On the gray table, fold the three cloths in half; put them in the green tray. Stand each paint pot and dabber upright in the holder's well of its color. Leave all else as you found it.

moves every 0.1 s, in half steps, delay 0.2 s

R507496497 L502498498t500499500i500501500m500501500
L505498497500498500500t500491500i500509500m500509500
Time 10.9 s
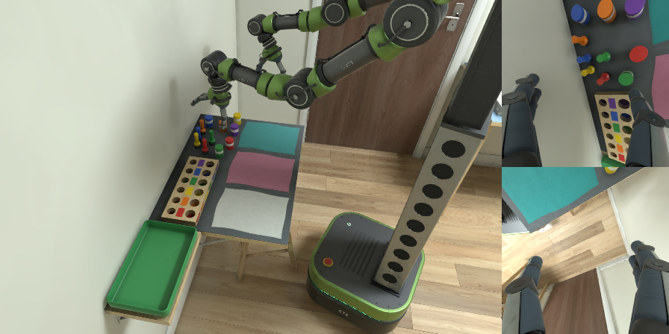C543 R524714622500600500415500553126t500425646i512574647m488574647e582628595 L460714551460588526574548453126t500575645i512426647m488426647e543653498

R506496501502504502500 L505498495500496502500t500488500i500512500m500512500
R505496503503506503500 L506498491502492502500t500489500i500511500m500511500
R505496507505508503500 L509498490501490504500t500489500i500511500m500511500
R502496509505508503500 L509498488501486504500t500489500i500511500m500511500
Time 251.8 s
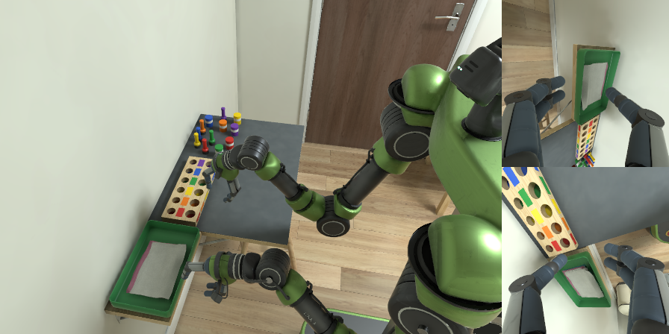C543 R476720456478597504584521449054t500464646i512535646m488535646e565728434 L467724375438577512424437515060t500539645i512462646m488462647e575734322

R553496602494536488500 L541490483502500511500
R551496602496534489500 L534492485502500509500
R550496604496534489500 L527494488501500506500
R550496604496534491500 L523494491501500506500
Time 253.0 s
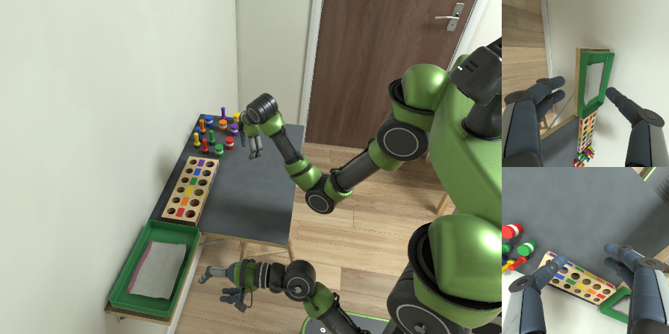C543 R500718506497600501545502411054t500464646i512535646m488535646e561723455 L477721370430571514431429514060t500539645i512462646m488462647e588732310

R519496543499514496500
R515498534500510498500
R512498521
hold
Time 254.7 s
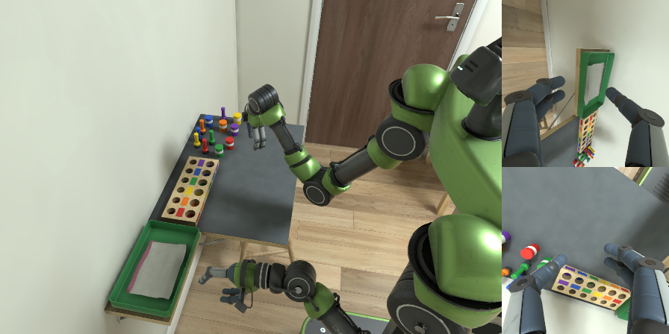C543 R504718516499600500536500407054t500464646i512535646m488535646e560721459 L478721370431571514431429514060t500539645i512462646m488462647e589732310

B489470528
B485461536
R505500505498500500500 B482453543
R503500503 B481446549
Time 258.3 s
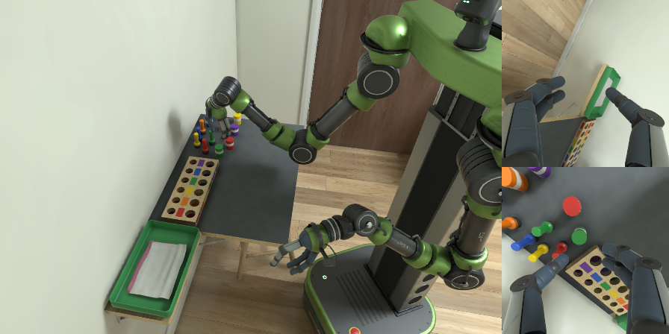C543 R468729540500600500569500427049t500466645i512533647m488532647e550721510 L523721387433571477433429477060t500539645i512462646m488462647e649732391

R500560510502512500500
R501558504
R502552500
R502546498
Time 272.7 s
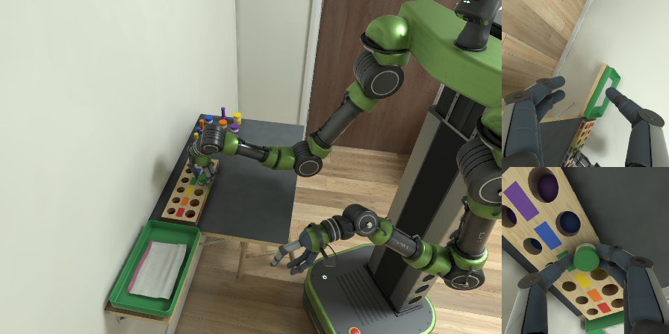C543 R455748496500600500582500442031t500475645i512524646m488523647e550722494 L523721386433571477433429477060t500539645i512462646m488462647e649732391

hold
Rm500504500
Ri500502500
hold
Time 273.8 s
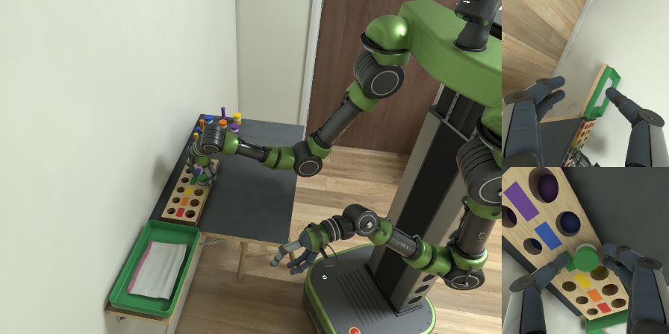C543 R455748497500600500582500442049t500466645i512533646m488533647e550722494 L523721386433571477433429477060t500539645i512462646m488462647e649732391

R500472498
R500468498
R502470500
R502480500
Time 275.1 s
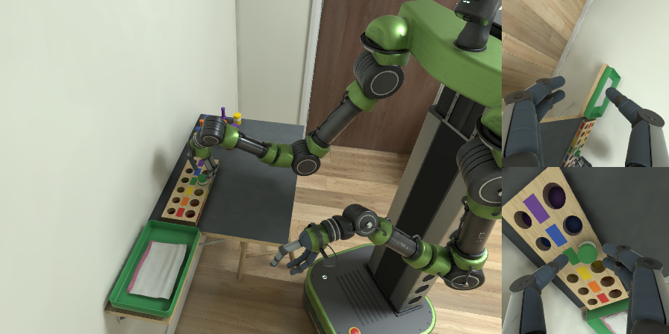C543 R456740499500600500581500442050t500466645i512533646m488533647e548721495 L523721386433571477433429477060t500539645i512462646m488462647e649732391

R537494590500512498500
R540498595500514498500
R539498597500512500500
R541498600500512500500
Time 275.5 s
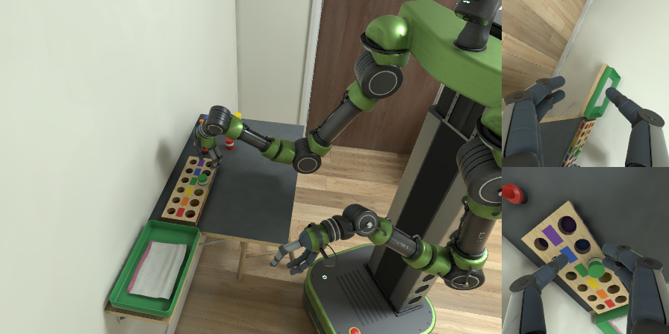C543 R461738513500600500577500436050t500466645i512533646m488533647e552723501 L523721387433571477433429477060t500539645i512462646m488462647e649732391

R541498600502512500500
R541498600502512500500
R539498597502514500500
R540500595500514500500
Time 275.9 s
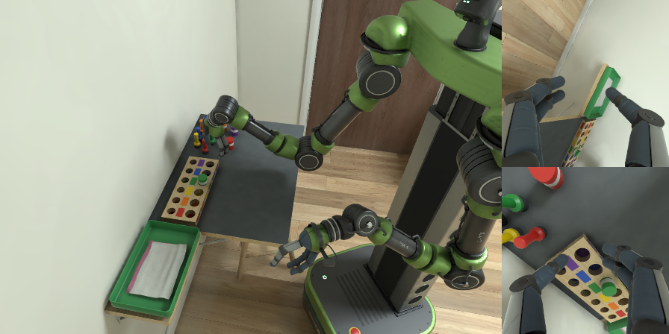C543 R467738527500600500573500432050t500466645i512533646m488533647e555724505 L523721387433571477433429477060t500539645i512462646m488462647e649732391

R537504589500514500500
R533510579500512500500
R528516566
R524518555502506500500
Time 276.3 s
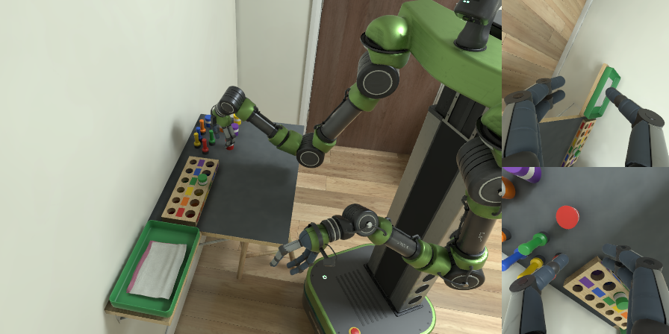C543 R473739543500600500567500426050t500466645i512533646m488533647e557725510 L523721387433571477433429477060t500539645i512462646m488462647e649732391

R519518541502506500500
R516514530
R511510517500504500500
R506504508
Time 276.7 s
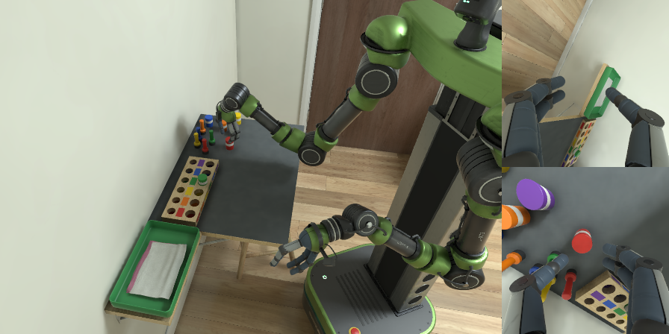C543 R477742554500600500564500423050t500466645i512533646m488533647e560726512 L523721387433571477433429477060t500539645i512462646m488462647e649732391

hold
R502498500
hold
hold
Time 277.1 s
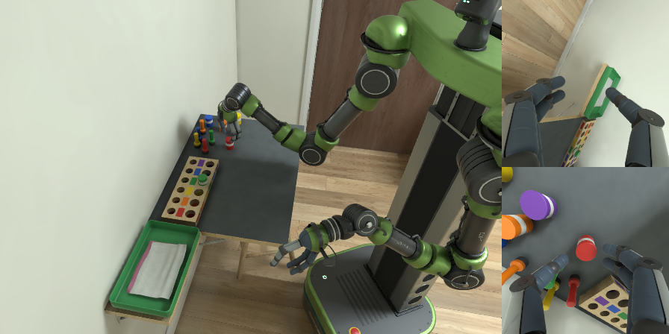C543 R478743555500600500563500422050t500466645i512533646m488533647e561726513 L523721387433571477433429477060t500539645i512462646m488462647e649732391

R502502500
R502506498
R502512498
R502516498
R502520500
R502520500
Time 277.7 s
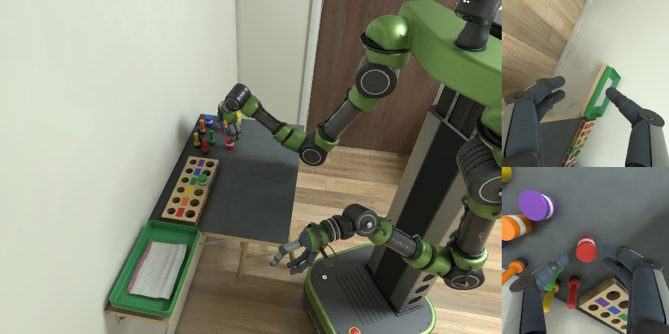C543 R478744555500600500563500422050t500466645i512533646m488533647e561726512 L523721387433571477433429477060t500539645i512462646m488462647e649732391

R502520500
R500518498
R502514498
R502510498
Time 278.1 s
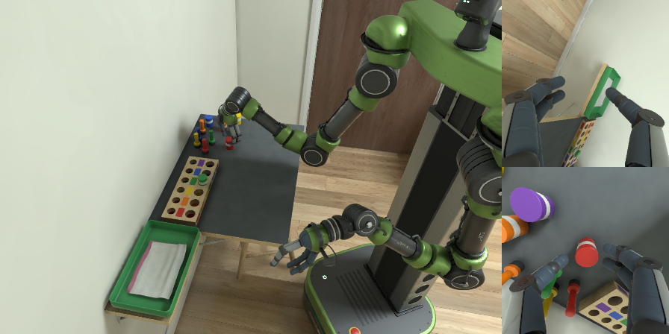C543 R478748555500600500563500422050t500466645i512533646m488533647e563727512 L523721387433571477433429477060t500539645i512462646m488462647e649732391

hold
hold
hold
hold
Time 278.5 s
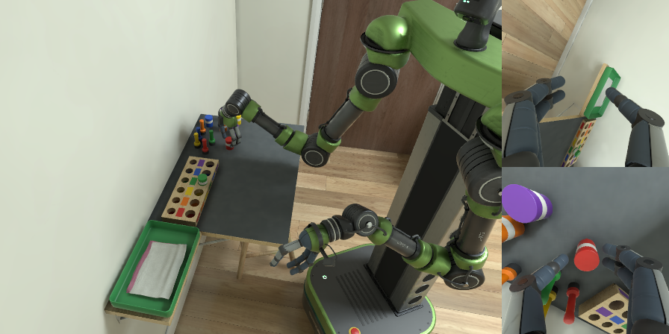C543 R478750555500600500563500422050t500466645i512533646m488533647e563727512 L523721387433571477433429477060t500539645i512462646m488462647e649732391

Rt500505500i500495500m500495500
hold
Rm500495500
Rt500505500i500495500m500495500
Rt500504500i500496500m500495500
Rt500504500i500496500m500495500
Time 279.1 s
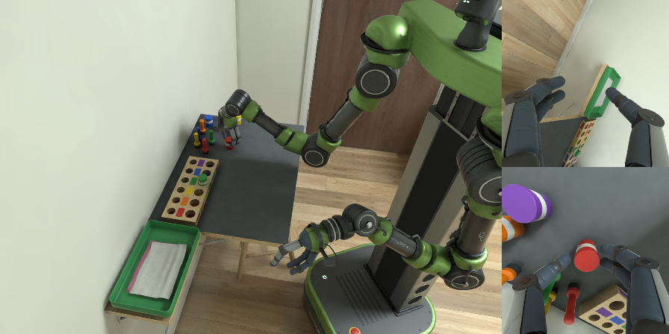C543 R478750555500600500563500422041t500470645i512529646m488528647e563727512 L523721387433571477433429477060t500539645i512462646m488462647e649732391

Rt500504500i500496500m500495500
Rt500504500i500496500m500495500
Rt500504500i500496500m500495500
Rt500499500i500496500m500500499
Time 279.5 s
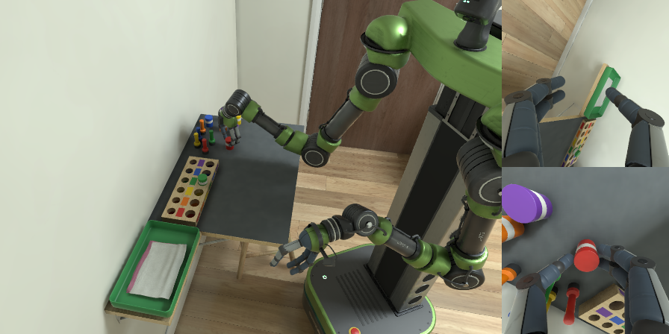C543 R478750555500600500563500422031t500475645i512524646m488523647e563727512 L523721387433571477433429477060t500539645i512462646m488462647e649732391

Rt500501500i500499500m500498499
Rt500506498i500497499m500495498
Rt500511497i500495498m500492498
Rt500509498i500496499m500494499
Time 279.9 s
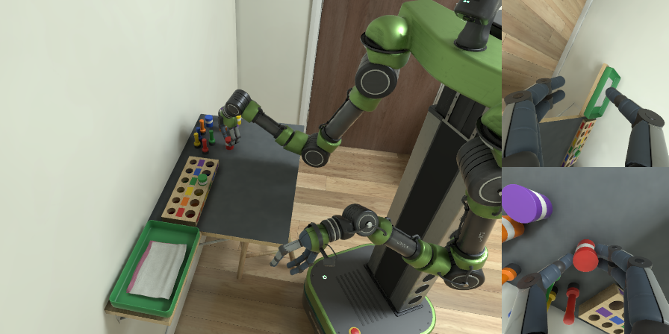C543 R478750555500600500563500422029t500476645i512522647m488522646e563727512 L523721387433571477433429477060t500539645i512462646m488462647e649732391

Rt500507498i500495499m500493499
hold
Rm500493498
hold
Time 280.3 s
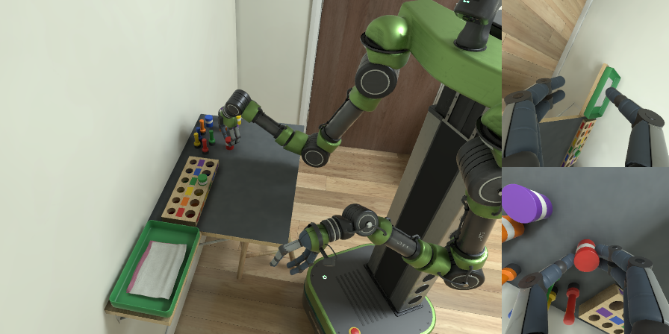C543 R478750555500600500563500422027t500477645i512522646m488522647e563727512 L523721387433571477433429477060t500539645i512462646m488462647e649732391

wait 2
Rt500507498m500493498
Rt500508498i500494498
hold
Rm500492498
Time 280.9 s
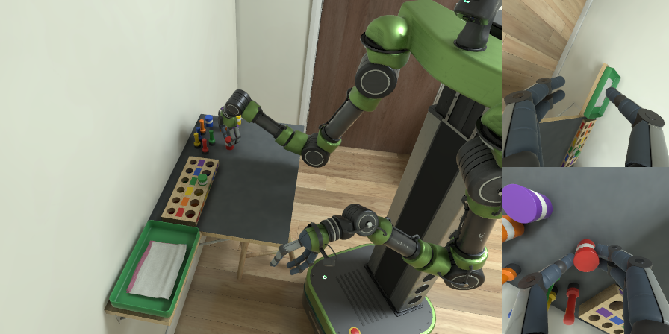C543 R478750555500600500563500422027t500477645i512522646m488521647e563727512 L523721387433571477433429477060t500539645i512462646m488462647e649732391

hold
hold
R502490498
R502480498
R502468500
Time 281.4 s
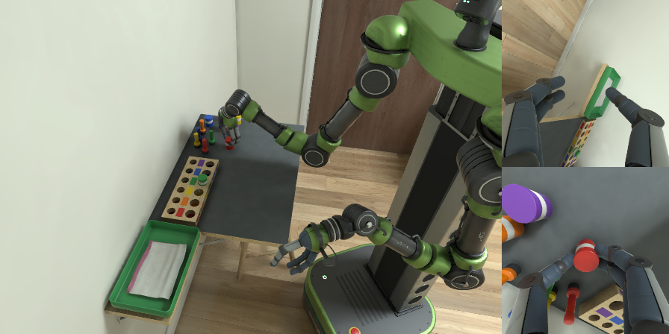C543 R478750555500600500563500422027t500477645i512521646m488521647e563727512 L523721387433571477433429477060t500539645i512462646m488462647e649732391

R500458498
R500450492500498500500
R496444483500496500500
R492444465
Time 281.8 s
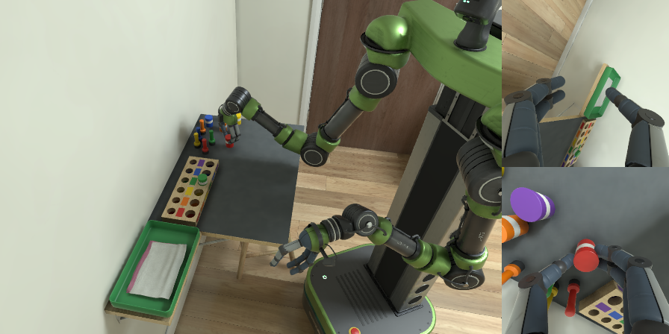C543 R478746555500600500563500422027t500477645i512521646m488521647e562726512 L523721387433571477433429477060t500539645i512462646m488462647e649732391

R487448448500496500500
R481454430500494500500
R476460417500494500500
R474472406500492500500
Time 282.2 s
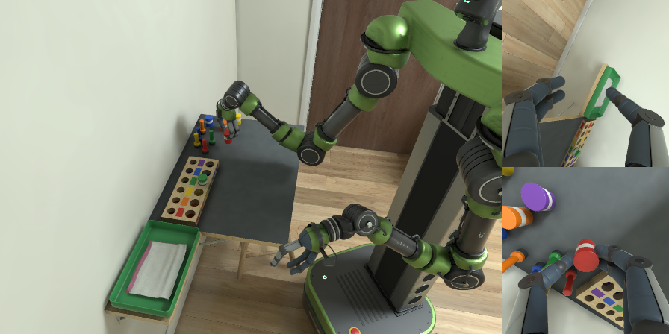C543 R476737549500600500565500424027t500477645i512521646m488521647e557725511 L523721387433571477433429477060t500539645i512462646m488462647e649732391

R472482399500492500500
R470490397500492500500
R470494397500492500500
R470496397500492500500
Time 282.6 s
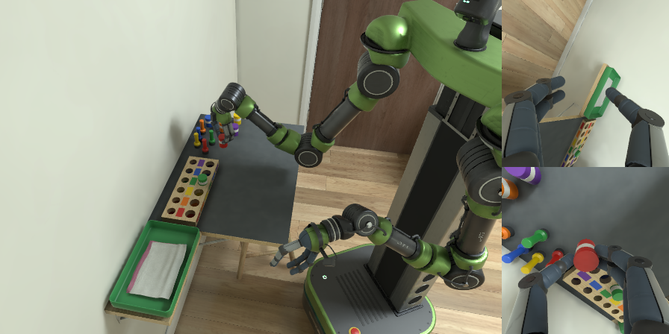C543 R472733537500600500567501426027t500477645i512521646m488521647e555724508 L523721387433571477433429477060t500539645i512462646m488462647e649732391

R471498395498492500500
R471498395498492500500
R471498395500492500500
R470498397500492500500
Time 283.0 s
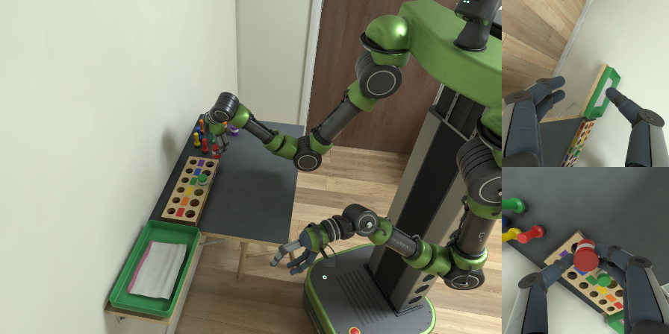C543 R466732520500600501571501429027t500477645i512521646m488521647e552723502 L523721387433571477433429477060t500539645i512462646m488462647e649732391

R471498395500492500500
R470498397498492500500
R470498397500492502500
R471498401500492502500
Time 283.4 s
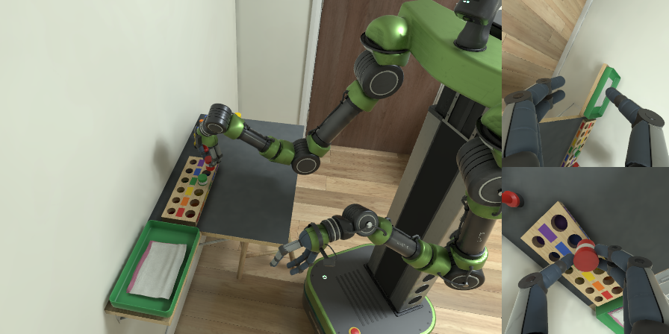C543 R461732501500600501574500433027t500477645i512521646m488521647e547720494 L523721386433571477433429477060t500539645i512462646m488462647e649732391

R473498404500492502500
R474498408500492500500
R475498412498492500500
R477498419498492500500
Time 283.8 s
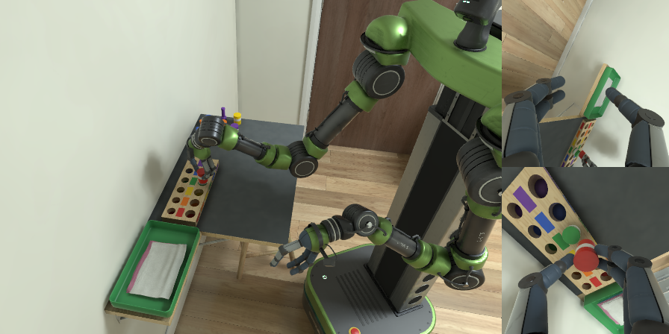C543 R455732484500600501577500436027t500477645i512521646m488521647e543717487 L523721386433571477433429477060t500539645i512462646m488462647e649732391

R478498425
R481502430500494502500
R482506434
R487512442500496500500
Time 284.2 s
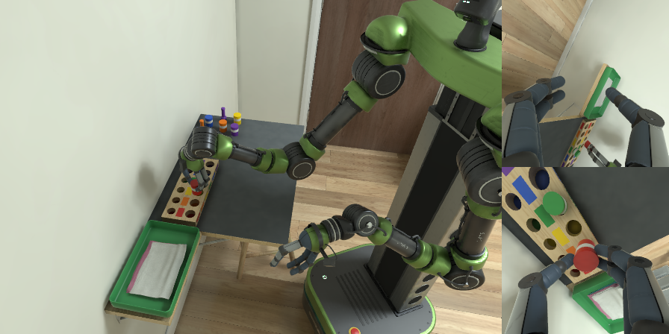C543 R452733472501600500579500439027t500477645i512521646m488521647e540714483 L523721386433571477433429477060t500539645i512462646m488462647e649732391

R487516450500496500500
R489520459
R491526467500496502500
R494528480
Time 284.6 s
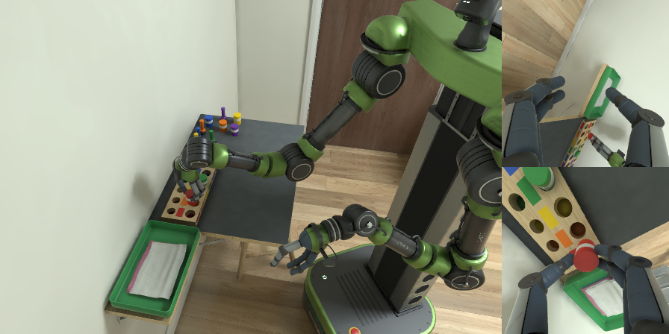C543 R449734462500600501581500441027t500477645i512521646m488521647e538711478 L523721386433571477433429477060t500539645i512462646m488462647e649732391

R498530489
R501526496
R502522500
R504514501
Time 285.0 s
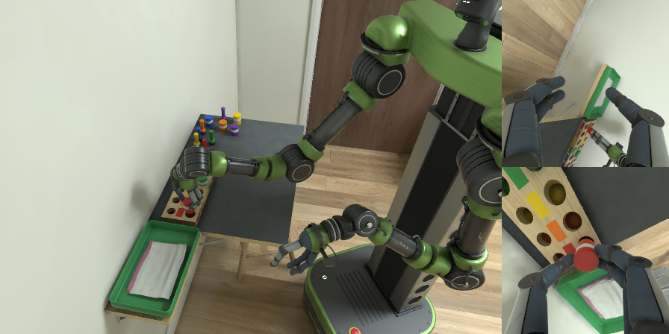C543 R447740458500600500582501442027t500477645i512521646m488521647e539711477 L523721386433571477433429477060t500539645i512462646m488462647e649732391

hold
R502502500
hold
hold
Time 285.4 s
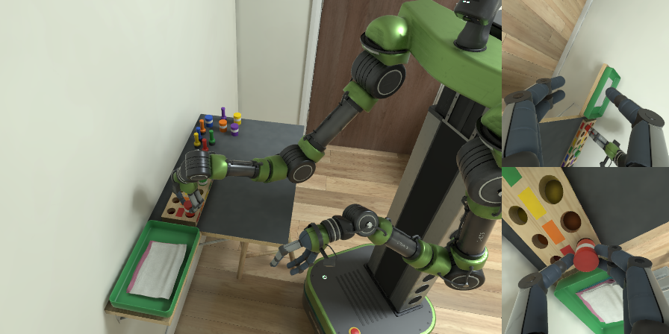C543 R447742458500600500582501442027t500477645i512521646m488521647e539712477 L523721386433571477433429477060t500539645i512462646m488462647e649732391

hold
hold
hold
R502498502
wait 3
R502498502
R502500502
hold
R502502500
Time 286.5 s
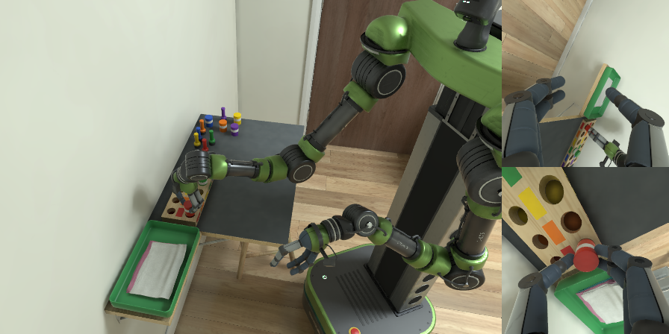C543 R447742458500600500582501442027t500477645i512521646m488521647e539712477 L523721386433571477433429477060t500539645i512462646m488462647e649732391

R502504500
R502504500
R502506500
R502506500
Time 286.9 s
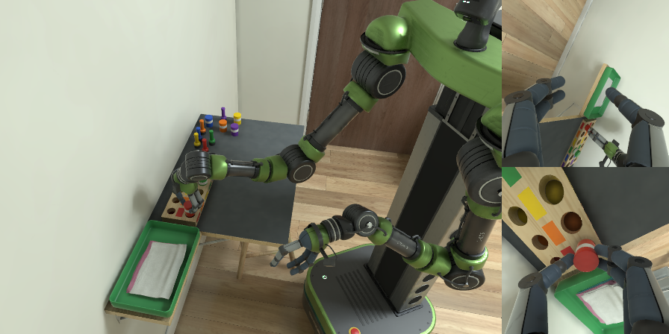C543 R447743459500600500582501442027t500477645i512521646m488521647e540712477 L523721386433571477433429477060t500539645i512462646m488462647e649732391

R502510500
R502512500t500509497i500494498
R502512500
R502512500t500510497i500493498
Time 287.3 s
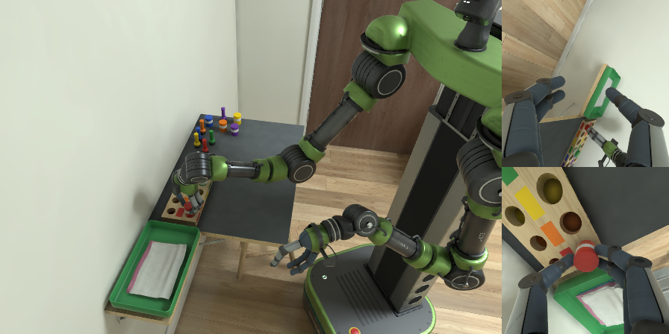C543 R447745458500600500582501442027t500477645i512521646m488521647e540712478 L523721386433571477433429477060t500539645i512462646m488462647e649732391

R502512500m500491497
R502510500
R502508500
R502506500
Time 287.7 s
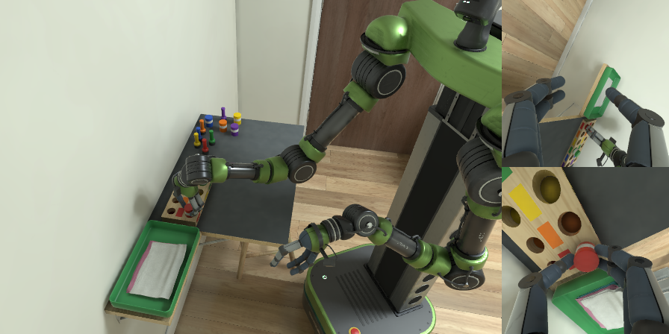C543 R447747458500600500582501442027t500478645i512521646m488521647e540713478 L523721386433571477433429477060t500539645i512462646m488462647e649732391

hold
hold
hold
Rt500507498i500494498m500493498
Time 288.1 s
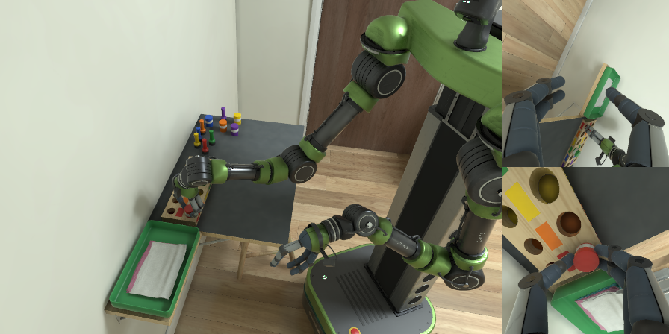C543 R447748458500600500582501442027t500477645i512521646m488521647e541713478 L523721386433571477433429477060t500539645i512462646m488462647e649732391

Rt500502499i500498499m500498499
Rt500499500i500501500m500501500
Rt500498500i500502500m500502500
Rt500497500i500503500m500503500
Rt500496500i500505500m500504500
Rt500491500i500510500m500511500
Ri500508500m500509500
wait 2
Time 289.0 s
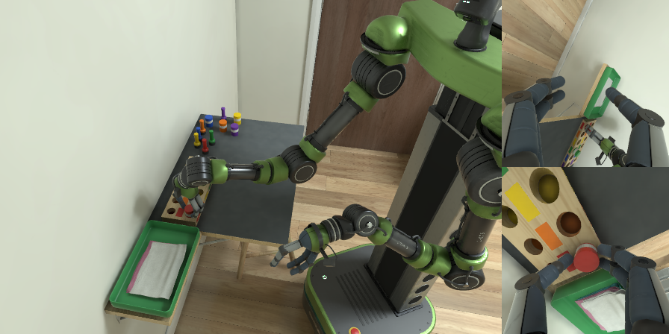C543 R447748458500600500582501442042t500470645i512529646m488529647e541713478 L523721386433571477433429477060t500539645i512462646m488462647e649732391

hold
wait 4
R502494502
R502488500
R502480500
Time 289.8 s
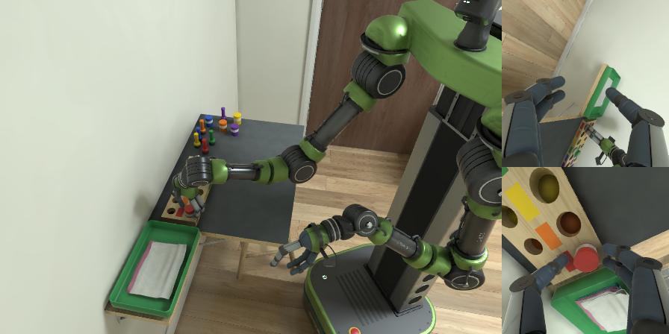C543 R447748458500600500582501442049t500466645i512532646m488533647e541713478 L523721386433571477433429477060t500539645i512462646m488462647e649732391

R502476500
R502470500
R502468500
R502474500
